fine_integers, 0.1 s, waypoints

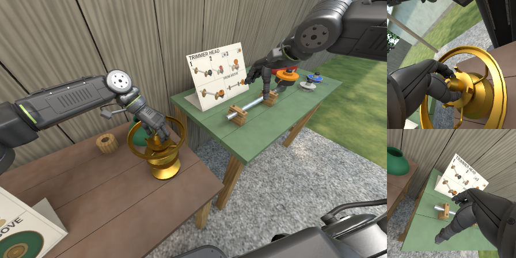R 469 -329 1061, 0 0 -100, 100 0 0, 81, tips 13 -10 103, 18 89 104, 3 90 105, -11 90 102, -24 88 86. L 486 3 916, 2 -4 -100, 64 77 -2, 32, tips 13 -18 104, 21 -61 106, 6 -63 105, -9 -36 47, -19 -35 43. Base. Camera 131 -24 1287, 68 -20 -70, -28 -96 0
46869,-32911,106100,-22191,-22206,11,8060,1254,-1035,10329,1775,8899,10427,331,8962,10528,-1054,8990,10218,-2366,8784,8576,48631,309,91623,10485,29224,-508,3181,1309,-1784,10448,2060,-6124,10554,596,-6326,10507,-890,-3611,4663,-1858,-3539,4274,0,0,0

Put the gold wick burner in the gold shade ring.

46869,-32930,106098,-22195,-22210,6,8060,1252,-1034,10330,1776,8898,10428,329,8961,10529,-1056,8989,10218,-2367,8783,8577,48704,212,91906,10205,29423,-359,1666,1158,-3310,10055,1928,-5441,10425,577,-5341,10240,-907,-3632,4638,-1825,-3537,4272,-7,-7,-6
